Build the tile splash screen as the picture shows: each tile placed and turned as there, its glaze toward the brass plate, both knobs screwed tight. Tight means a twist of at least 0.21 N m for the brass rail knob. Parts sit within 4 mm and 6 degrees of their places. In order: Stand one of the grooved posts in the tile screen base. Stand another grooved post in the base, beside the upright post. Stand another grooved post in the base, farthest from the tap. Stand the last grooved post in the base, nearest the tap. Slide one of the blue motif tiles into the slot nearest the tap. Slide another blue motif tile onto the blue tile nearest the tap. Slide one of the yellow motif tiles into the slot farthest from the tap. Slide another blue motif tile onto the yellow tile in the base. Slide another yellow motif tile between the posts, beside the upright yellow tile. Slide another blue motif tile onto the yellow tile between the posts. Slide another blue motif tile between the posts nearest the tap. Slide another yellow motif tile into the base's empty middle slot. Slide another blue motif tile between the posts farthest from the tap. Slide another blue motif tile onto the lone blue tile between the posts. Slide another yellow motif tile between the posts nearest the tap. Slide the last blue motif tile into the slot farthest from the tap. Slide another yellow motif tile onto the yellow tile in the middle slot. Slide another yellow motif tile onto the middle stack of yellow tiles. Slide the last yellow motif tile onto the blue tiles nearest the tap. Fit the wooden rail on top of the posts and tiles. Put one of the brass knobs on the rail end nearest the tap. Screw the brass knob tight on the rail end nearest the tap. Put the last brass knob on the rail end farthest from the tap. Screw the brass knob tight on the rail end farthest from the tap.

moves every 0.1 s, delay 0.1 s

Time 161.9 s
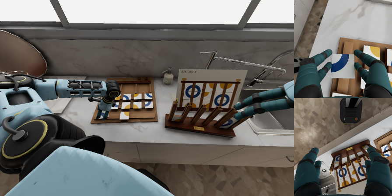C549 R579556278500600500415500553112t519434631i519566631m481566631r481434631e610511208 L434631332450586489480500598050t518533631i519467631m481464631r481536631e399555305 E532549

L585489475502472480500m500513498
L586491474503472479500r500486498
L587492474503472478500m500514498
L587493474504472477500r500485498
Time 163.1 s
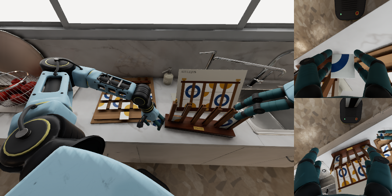C549 R579556278500600500415500553112t519434631i519566631m481566631r481434631e610511208 L516625311532594495419531549050t518533631i519467631m481465631r481535631e425554326 E532549

L574479481507472463500r500482496
L565474484506472461500
L556469488506472460500m500518497e538544500
L544463493505472459500r500481496e532544495
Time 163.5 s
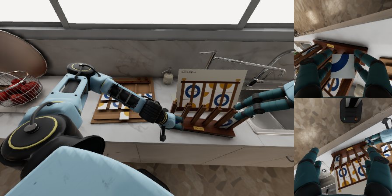C549 R579556278500600500415500553112t519434631i519566631m481566631r481434631e609511208 L540619307562577517422556528050t518534631i519467631m481465631r481535631e439563330 E532549

L533457497505473459500e528542492
L519451502504473459500m500519496e520538490
L507447507503474460500r500480496e514533489
L495447513502476462500m500520496e506525490
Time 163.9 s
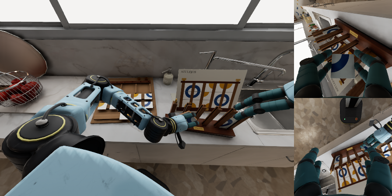C549 R579556278500600500415500553112t519434631i519566631m481566631r481434631e609511208 L553607306579545542446583511050t518534631i519467631m481465631r481535631e449575329 E532549

L487452517501478466500e499519492
L485464521501482472500r500479496e495512494
L488479523501486479500m500520496
L493493523501491487500m500521496
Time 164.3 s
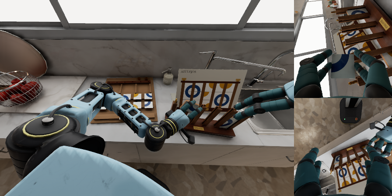C549 R579556278500600500415500553112t519434631i519566631m481566631r481434631e609511208 L551591312577516561478598502050t518534631i519467631m481465631r481535631e449582326 E532549

L498503522501495493500
L500505516r500478496
L500504509m500522496
hold
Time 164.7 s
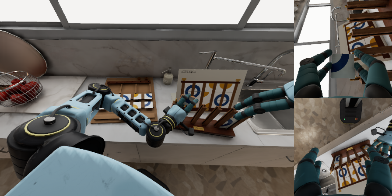C549 R579556278500600500415500553112t519434631i519566631m481566631r481434631e609511208 L550590319574507567489599502050t518534631i519467631m481465631r481535631e447583325 E532549

Lm500522495r500477495
hold
Lm500523495
L499500500r500476495
L500500502
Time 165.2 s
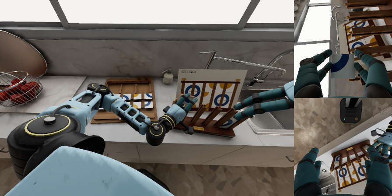C549 R579556278500600500415500553112t519434631i519566631m481566631r481434631e609511208 L550590320574506567490599502050t518534631i519467631m481465631r481535631e446583325 E532549

L500501504
L500501506r500475495
L500501506m500524495
L499502504
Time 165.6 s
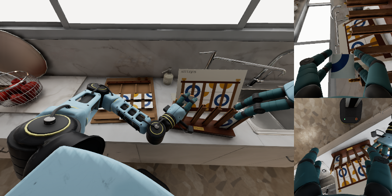C549 R579556278500600500415500553112t519434631i519566631m481566631r481434631e609511208 L550591322574506567490599502050t518534631i519467631m481465631r481535631e446582325 E532549

L499503501r500474494
L499504499
L500504499
L501505499m500525494r500473494
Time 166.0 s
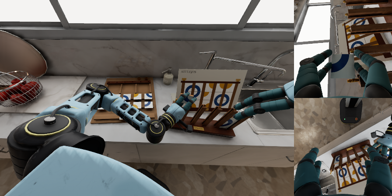C549 R579556278500600500415500553112t519434631i519566631m481566631r481434631e609511208 L550592322574506567490599502050t518534631i519467631m481465631r481535631e445582325 E532549

L501505499
L500506499
L499506499500500498500m500526494
L498506499500500496500r500472493
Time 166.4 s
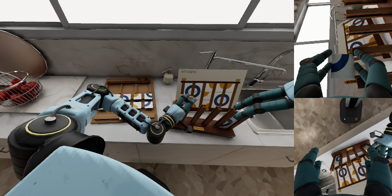C549 R579556278500600500415500553112t519434631i519566631m481566631r481434631e609511208 L551594322574506567490599502050t518534631i519467631m481465631r481535631e445583325 E532549

L497507499499500495500e498503498
L497507499499500494500e499503498
L497508500499500495500m500527494
L498508500499500495500r500471493
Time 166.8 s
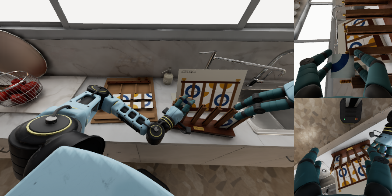C549 R579556278500600500415500553112t519434631i519566631m481566631r481434631e609511208 L550596322574503567495600501050t518534631i519467631m481465631r481535631e445584324 E532549

L498508499500500496500
L498506499500500497500
Lm500528493
L499501499r500470492
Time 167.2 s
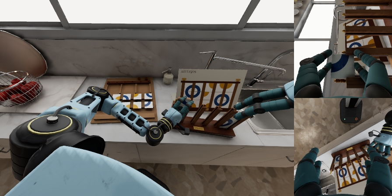C549 R579556278500600500415500553112t519434631i519566631m481566631r481434631e609511208 L550598322574500567499600501050t518534631i519467631m481465631r481535631e444586323 E532549

hold
Lm500529493
hold
L499500499t500505500i500495500m500525494r500474494
L499503499t500508500i500492500m500521496r500478495
L499507499m500520496r500479496
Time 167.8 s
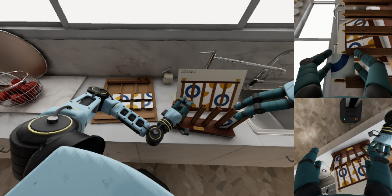C549 R579556278500600500415500553112t519434631i519566631m481566631r481434631e609511208 L550598322574500567500600500052t518534631i519466631m481465631r481535631e444586323 E532549

L499514499m500518497r500480496
L499521499m500517497r500481497
L499527499m500516497r500483497
L499532499m500515497r500484497e503509495
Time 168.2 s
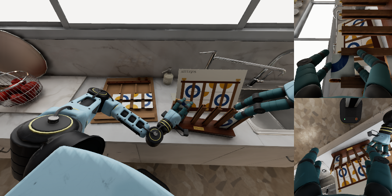C549 R579556278500600500415500553112t519434631i519566631m481566631r481434631e609511208 L550602322574500567500600501065t518541631i519459631m481465631r481535631e444587322 E532549

L499532499m500514498r500485497e504508495
L499531499m500513498r500486498e505508495
L499525499m500512498r500487498
L499519499m500511498r500489498
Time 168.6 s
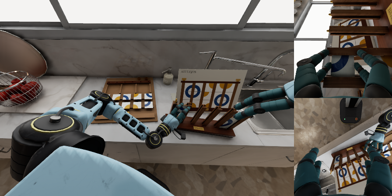C549 R579556278500600500415500553112t519434631i519566631m481566631r481434631e609511208 L550612322574500568500600501066t518541631i519459631m481464631r481535631e445591320 E532549

L499511497m500510499
L499506494m500509499r500491499
L498503492m500508499r500492499
L498503490m500507499r500493499
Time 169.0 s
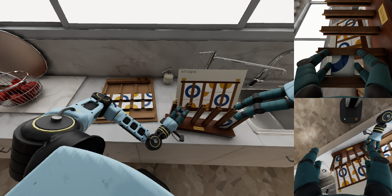C549 R579556278500600500415500553112t519434631i519566631m481566631r481434631e609511208 L550617322574500568500600501066t518541631i519459631m481464631r481536631e446592319 E532549

L497504489m500506499r500494499
L497504486m500506500r500496500
L496501482m500505500r500498500
L496497479m500494501r500506501
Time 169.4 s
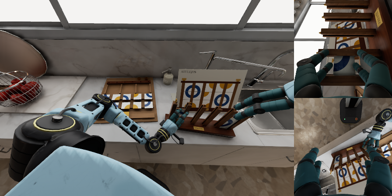C549 R579556278500600500415500553112t519434631i519566631m481566631r481434631e609511208 L549618319574500567500600500066t518541631i519459631m481467631r481532631e446594318 E532549

L497496483m500491501r500509501
Lm500491500r500508500
Lr500505500
hold
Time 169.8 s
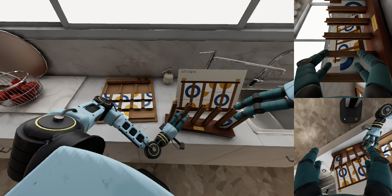C549 R579556278500600500415500553112t519434631i519566631m481566631r481434631e609511208 L548618314574500567500600500066t518541631i519459631m481461632r481539631e447596317 E532549

hold
L489505497496499501500r500501500
L478511494491498502500e485497500
L465519489483497505500e477497498
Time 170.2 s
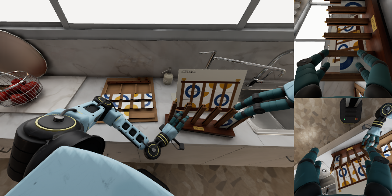C549 R579556278500600500415500553112t519434631i519566631m481566631r481434631e609511208 L547618313574502568499600499066t518541631i519459631m481458631r481541631e446596317 E532549

L457523486476495507500e471495497
L453523492468493508500e463489498
L452519503462491509500e456477501
L452512521457490508500e447459505
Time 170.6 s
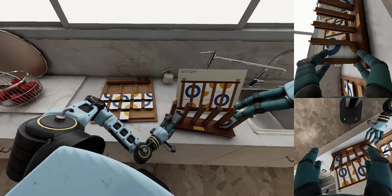C549 R579556278500600500415500553112t519434631i519566631m481566631r481434631e609511208 L534626311569525568493596472066t518541631i519459631m481458631r481541631e438594316 E532549

L452505536454490507500e440442504
L451499552453490504500e433426498
L450493562453490502500
L451489567456491500500
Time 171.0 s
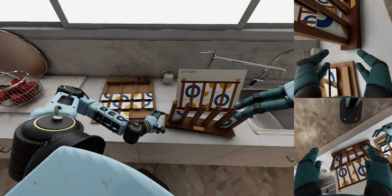C549 R579556278500600500415500553112t519434631i519566631m481566631r481434631e609511208 L519630322559561553490571430066t518541631i519459631m481458631r481541631e420579317 E532549

L453486568459491497500
L453485568463493495500
L452487568466494493500
L453492561471495492500
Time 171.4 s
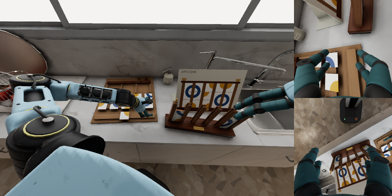C549 R579556278500600500415500553112t519434631i519566631m481566631r481434631e610511208 L504628342555580526497533405066t518541631i519459631m481458631r481541631e405560311 E532549

L456498551475497492500
L465506535481498493500
L475511521486499494500
L486511510491499496500
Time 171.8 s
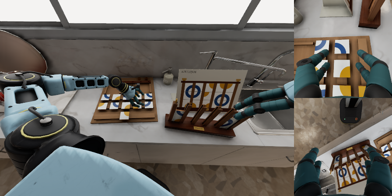C549 R579556278500600500415500553112t519434631i519566631m481566631r481434631e610511208 L490629358560580506502506400066t518541631i519459631m481458631r481541631e402557308 E532549

hold
L497503500
hold
hold
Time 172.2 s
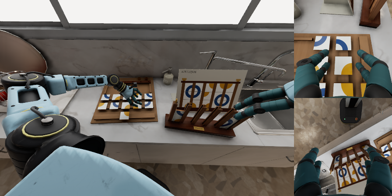C549 R579556278500600500415500553112t519434631i519566631m481566631r481434631e610511208 L488631359562578502503500400066t518541631i519459631m481458631r481541631e403558309 E532549

hold
L500508499500500501500
L500517498
L501524498
L501526498
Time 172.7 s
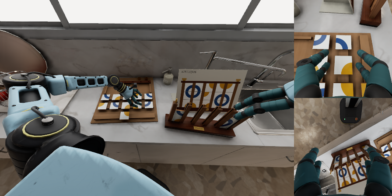C549 R579556278500600500415500553112t519434631i519566631m481566631r481434631e610511208 L488632360562579502503500400066t518541631i519459631m481458631r481541631e404558310 E532549

L500524499
L500519498
L499512498
L500506498501500501500
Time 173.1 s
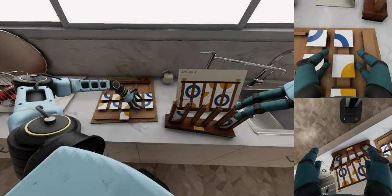C549 R579556278500600500415500553112t519434631i519566631m481566631r481434631e610511208 L488641359562579501503500400066t518541631i519459631m481458631r481541631e406561311 E532549

hold
hold
hold
hold
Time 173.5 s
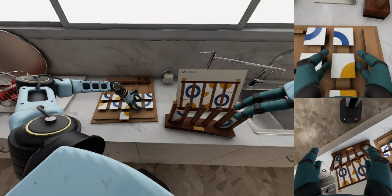C549 R579556278500600500415500553112t519434631i519566631m481566631r481434631e610511208 L488643359561579502503500400066t518541631i519459631m481458631r481541631e406562312 E532549

Lt500495500i500505500m500505500r500495500
hold
Li500505500m500505500
Lt500496500i500505500m500505500r500495500
Lt500496499i500506499m500506499r500494499
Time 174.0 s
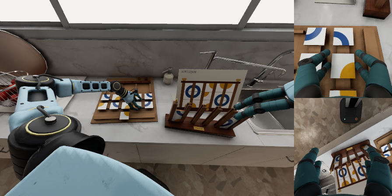C549 R579556278500600500415500553112t519434631i519566631m481566631r481434631e610511208 L488643359561579502503500400058t518537631i519463631m481462631r481538631e406562312 E532549

Lt500487497i500520496m500521496r500479496
Lt500479494i500532490m500534490r500466490
Lt500502501i500497501m500502500r500498500
Lm500502500r500498500
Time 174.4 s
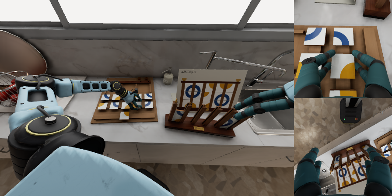C549 R579556278500600500415500553112t519434631i519566631m481566631r481434631e610511208 L488643359561579502503500400028t518524629i519480628m481465631r481535631e406561312 E532549

Lr500497500
Lm500504500
Lr500495500
L500496499i500498500m500505501r500494500
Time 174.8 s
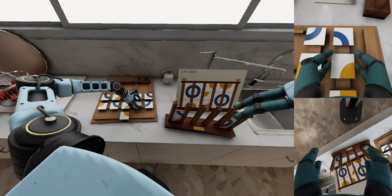C549 R579556278500600500415500553112t519434631i519566631m481566631r481434631e610511208 L488643359561579502503500400048t518533631i519468631m481463631r481537631e406561312 E532549

L500490499m500506501
L500483499m500507500r500494500
L500477499r500493500
L500478499m500508499r500493499
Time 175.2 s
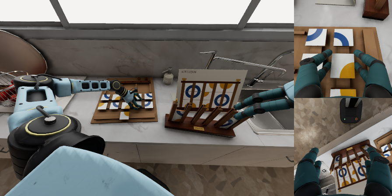C549 R579556278500600500415500553112t519434631i519566631m481566631r481434631e610511208 L488641359561579502503500400050t518533631i519467631m481464632r481536631e405561311 E532549

L500485498r500492499
Lm500508499
Lm500509499r500491499
hold
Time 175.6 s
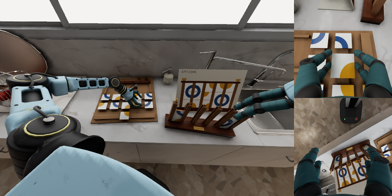C549 R579556278500600500415500553112t519434631i519566631m481566631r481434631e610511208 L488635359561579502503500400050t518533631i519467631m481464632r481536631e404559310 E532549

Lm500510498r500490499
L501498498r500490498
L509491496503500500500m500510498
L519483493506500500500m500511498r500489498
L530471492509501500500
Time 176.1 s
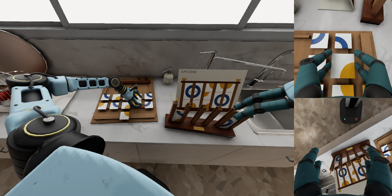C549 R579556278500600500415500553112t519434631i519566631m481566631r481434631e610511208 L488635359561579502503501400050t518533631i519467631m481464631r481536631e404559310 E532549

L539462491512501500500r500488498
L547450491515502500500m500512498
L553442491518502501500r500487498
L555436490521502500500m500513498e515496516
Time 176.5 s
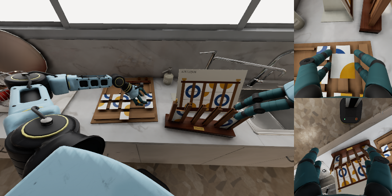C549 R579556278500600500415500553112t519434631i519566631m481566631r481434631e610511208 L499625357561579511502512401050t518533631i519467631m481464631r481536631e405558311 E532549

L556433489523502500500
L555431487526502499500m500514498r500486498
L555431485528503499500
L555432480531504498500
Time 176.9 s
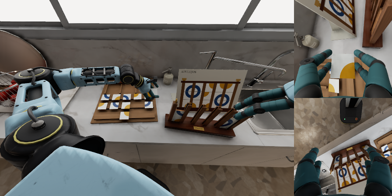C549 R579556278500600500415500553112t519434631i519566631m481566631r481434631e610511208 L516605354560575527499535406051t518533631i519466631m481464631r481536631e410557316 E532549

L555435475534504497500m500515498r500485498
L556442467538504495500e548500528
L556450458541505493500r500484498
L556466448543505492500m500516498
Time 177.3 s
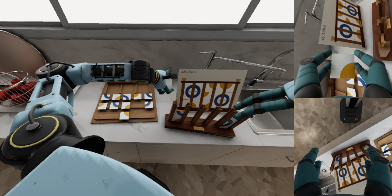C549 R579556278500600500415500553112t519434631i519566631m481566631r481434631e610511208 L531586350563563546496561421051t518533631i519466631m481465631r481536631e423557325 E532549

L555481439543505491500
L552500434541504490500r500483498e585531510
L548516434537503489500e586535500
L542527440531502490500m500517497r500482497
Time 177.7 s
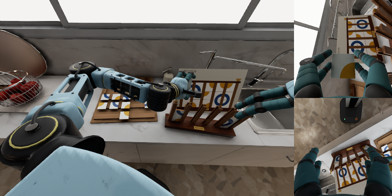C549 R579555278500600500415500553112t519434631i519566631m481566631r481434631e609511208 L551575332570528566499592462051t518534631i519466631m481465631r481536631e445561332 E532549

L535534451526502492500
L526533470519501494500r500481497
L518529490514501496500
L511522506m500518497
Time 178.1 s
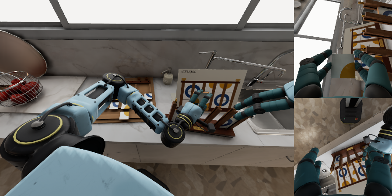C549 R579556278500600500415500553112t519434631i519566631m481566631r481434631e609511208 L563584317572500569509599491051t518534631i519466631m481465631r481536631e467573328 E532549

L505516513504501499500e499501500
L502510512r500480496
Lm500519496
Lr500479496
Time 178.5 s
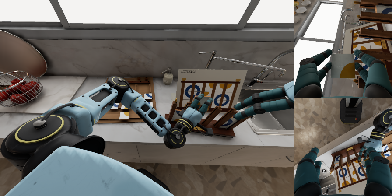C549 R579556278500600500415500553112t519434631i519566631m481566631r481434631e609511208 L567590319573493568511599498051t518534631i519466631m481465631r481536631e469575327 E532549

hold
hold
Lm500520496r500478495
hold
L498499500
Lm500521496r500477495
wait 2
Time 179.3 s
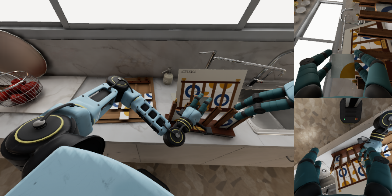C549 R579556278500600500415500553112t519434631i519566631m481566631r481434631e609511208 L567590320573493568511599498051t518534631i519466631m481465631r481535631e468575327 E532549

hold
L498501500501501500500m500522495r500476494
L497503500
L497504499
L498504499r500476494
L498504499m500523495r500475494
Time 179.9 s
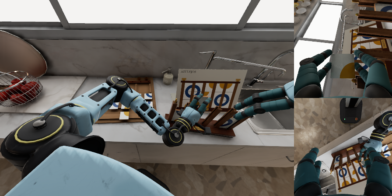C549 R579556278500600500415500553112t519434631i519566631m481566631r481434631e609511208 L566591320573493568511599499051t518534631i519466631m481465631r481535631e468575327 E532549

L497505500
L497506500
L498507500500500501500m500524495
L499507499500500503500
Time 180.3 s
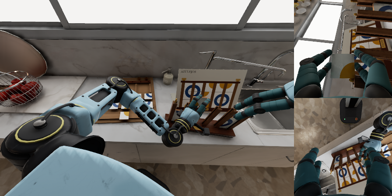C549 R579556278500600500415500553112t519434631i519566631m481566631r481434631e609511208 L566592320573493568511599499051t518534631i519466631m481465631r481535631e467576327 E532549

L500506499501500504500m500524494r500474493
L500506499501500505500m500525494
L500506499501500505500
L500507499501500505500
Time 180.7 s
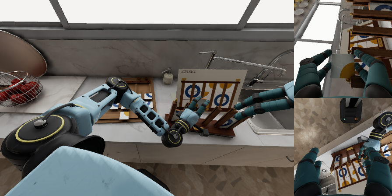C549 R579556278500600500415500553112t519434631i519566631m481566631r481434631e609511208 L566595320574495567507600500051t518534631i519466631m481465631r481535631e467576327 E532549

L500507499500500504500m500526494r500473493
L500507499500500504500
L500506499
Lm500526493
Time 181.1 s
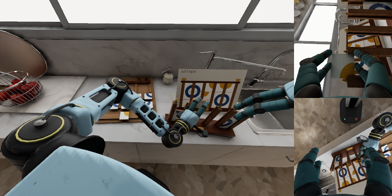C549 R579556278500600500415500553112t519434631i519566631m481566631r481434631e609511208 L567597320574498567502600500051t518534631i519466631m481465631r481535631e468576327 E532549

Lm500527493
hold
Lr500472492
Lm500528493
Lt500505500i500495500m500523495r500476494
L499501499t500517500i500483500m500511499r500489499
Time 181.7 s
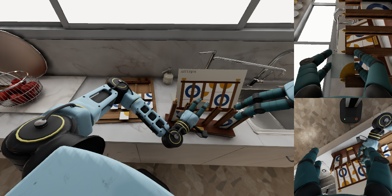C549 R579556278500600500415500553112t519434631i519566631m481566631r481434631e609511208 L567598320574499567501600500051t518534631i519466631m481465631r481535631e468577327 E532549

L499504499t500522500i500478500m500501502r500498502e502499500
L499510499m500497502r500502502e503501499
L499515499m500493502r500506502
L499522499m500490501r500509501
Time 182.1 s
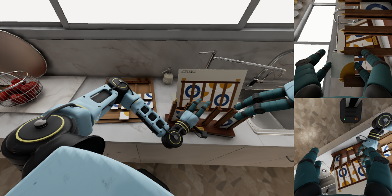C549 R579556278500600500415500553112t519434631i519566631m481566631r481434631e609511208 L567600320574499567501600500089t518554632i519448632m481463633r481537633e468577327 E532549

L499526499m500485499r500511500
L499530500m500486498r500511499
L498533499m500489498r500511499e503513493
L498534499r500509499e504513493
